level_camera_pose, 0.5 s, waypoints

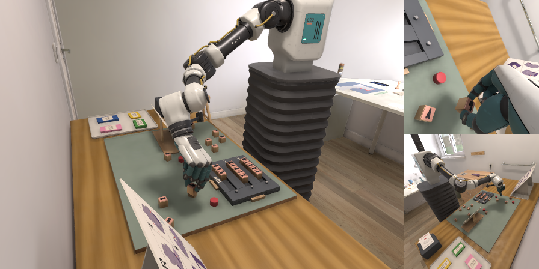R -18 444 591, -17 96 -20, 77 1 -64, 9, tips 16 29 124, 15 62 125, 7 44 66, -10 41 58, -21 40 53. Base. Camera 534, 1 44 90, 100 -2 0
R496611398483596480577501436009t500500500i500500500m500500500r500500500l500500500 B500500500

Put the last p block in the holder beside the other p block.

R501610403476596489544501410000t502514496i502487496m500501497r500500499l500501499
